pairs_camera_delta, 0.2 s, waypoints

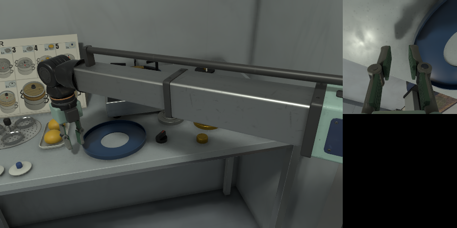R -295 83 839, 3 87 50, 74 -35 57, 26. Camera 531, -3 -87 -50

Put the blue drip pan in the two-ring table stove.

position x=+20 y=-4 z=+0 grip=-1
